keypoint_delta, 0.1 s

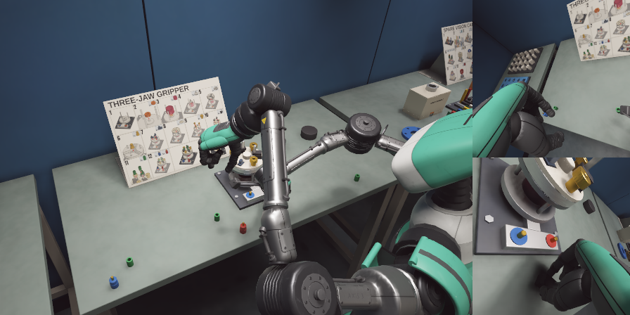R 143 815 791, 20 98 -3, 18 0 98, 6, tips 15 31 125, 15 62 126, 6 43 74, -10 40 66, -22 39 60. L -27 508 613, 0 100 0, 94 0 -34, 15, tips 15 -26 124, 15 -68 126, 6 -43 74, -10 -40 66, -22 -39 60. Base. Camera 840, 1 62 78, 100 -2 0

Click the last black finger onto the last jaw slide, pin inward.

R500500500501500507499500494t500504499i501495498m500500500r500500499l501500499 L500500500504500499496500502t500500500i500500500m500500499r500500500l501500499
